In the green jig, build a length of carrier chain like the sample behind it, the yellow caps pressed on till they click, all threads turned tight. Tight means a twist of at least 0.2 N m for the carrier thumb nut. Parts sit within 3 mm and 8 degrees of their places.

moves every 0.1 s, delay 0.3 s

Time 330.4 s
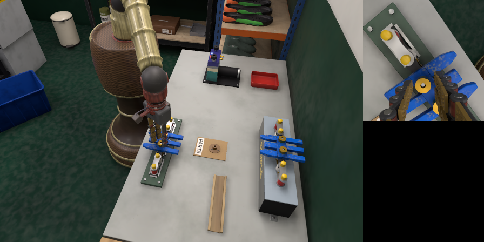C546 R483680405500600500424500565034e456560493

R499506501500475500500
R499504502500488500500
hold
hold
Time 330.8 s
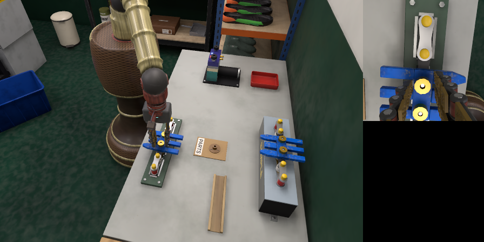C546 R483682405500600500400500507034e456561493

R500497501499500499466
hold
R499498501500500500500
hold
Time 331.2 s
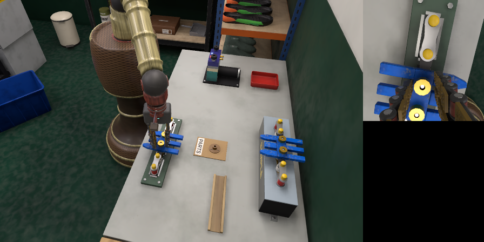C546 R483682405500600500400500500034e456561493

hold
hold
hold
hold
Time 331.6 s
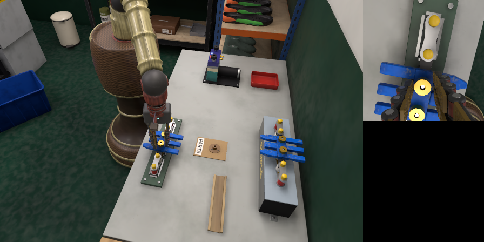C546 R483683405500600500400500500028e456561493

hold
hold
R499498501500502500500
R499498501500511500500
